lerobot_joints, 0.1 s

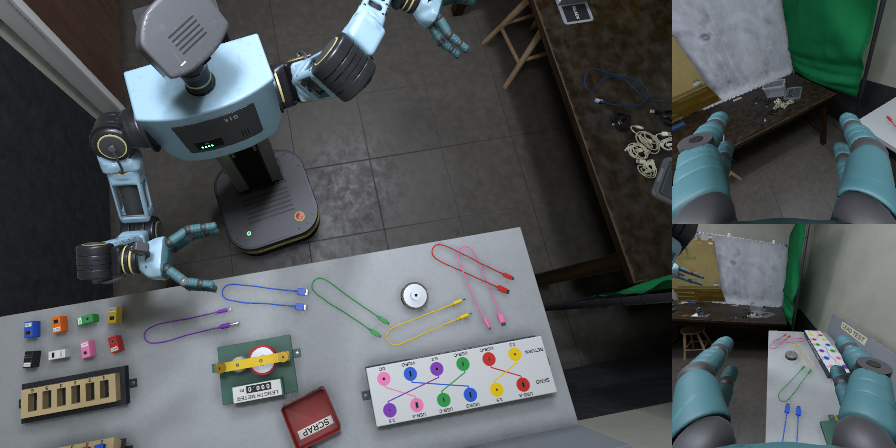R joints 35 14 7 125 87 -89 66, 436 -88 385, 28 95 -12, 96 -27 11, 106, tips 19 -61 131, 19 62 132, -19 62 132, -19 -62 132. L joints 143 3 56 137 110 82 146, 105 634 408, 51 81 -29, 79 -57 -23, 112, tips 19 66 131, 19 -66 131, -19 -66 131, -19 66 131. Torso joints 670. Base. Camera 653 108 1209, -23 9 -97, 33 94 0
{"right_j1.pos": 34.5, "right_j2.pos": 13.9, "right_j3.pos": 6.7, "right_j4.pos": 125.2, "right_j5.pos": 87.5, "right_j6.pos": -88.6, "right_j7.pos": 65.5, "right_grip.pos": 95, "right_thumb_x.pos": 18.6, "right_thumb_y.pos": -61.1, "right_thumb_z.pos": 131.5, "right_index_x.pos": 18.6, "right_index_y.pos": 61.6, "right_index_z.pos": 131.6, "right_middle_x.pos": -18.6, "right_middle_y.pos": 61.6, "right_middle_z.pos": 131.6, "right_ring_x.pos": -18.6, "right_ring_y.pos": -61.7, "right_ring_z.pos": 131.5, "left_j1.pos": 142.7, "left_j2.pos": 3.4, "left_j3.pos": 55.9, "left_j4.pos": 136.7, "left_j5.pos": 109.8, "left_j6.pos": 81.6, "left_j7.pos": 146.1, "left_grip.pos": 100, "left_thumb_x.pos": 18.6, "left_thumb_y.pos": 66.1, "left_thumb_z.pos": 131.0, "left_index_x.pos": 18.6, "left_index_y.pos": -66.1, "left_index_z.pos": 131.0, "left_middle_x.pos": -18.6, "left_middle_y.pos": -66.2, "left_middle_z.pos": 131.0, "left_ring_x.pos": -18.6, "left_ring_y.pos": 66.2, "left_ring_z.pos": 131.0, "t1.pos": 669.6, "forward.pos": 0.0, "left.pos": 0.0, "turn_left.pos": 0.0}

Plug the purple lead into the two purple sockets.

{"right_j1.pos": 35.0, "right_j2.pos": 20.9, "right_j3.pos": 6.1, "right_j4.pos": 119.1, "right_j5.pos": 90.3, "right_j6.pos": -97.2, "right_j7.pos": 57.0, "right_grip.pos": 78, "right_thumb_x.pos": 18.6, "right_thumb_y.pos": -50.1, "right_thumb_z.pos": 131.5, "right_index_x.pos": 18.6, "right_index_y.pos": 50.6, "right_index_z.pos": 131.6, "right_middle_x.pos": -18.6, "right_middle_y.pos": 50.6, "right_middle_z.pos": 131.6, "right_ring_x.pos": -18.6, "right_ring_y.pos": -50.7, "right_ring_z.pos": 131.5, "left_j1.pos": 142.7, "left_j2.pos": 3.4, "left_j3.pos": 55.9, "left_j4.pos": 136.7, "left_j5.pos": 109.8, "left_j6.pos": 81.6, "left_j7.pos": 146.2, "left_grip.pos": 100, "left_thumb_x.pos": 18.6, "left_thumb_y.pos": 66.1, "left_thumb_z.pos": 131.0, "left_index_x.pos": 18.6, "left_index_y.pos": -66.2, "left_index_z.pos": 131.0, "left_middle_x.pos": -18.6, "left_middle_y.pos": -66.2, "left_middle_z.pos": 131.0, "left_ring_x.pos": -18.6, "left_ring_y.pos": 66.2, "left_ring_z.pos": 131.0, "t1.pos": 669.6, "forward.pos": 0.0, "left.pos": 0.0, "turn_left.pos": 0.0}
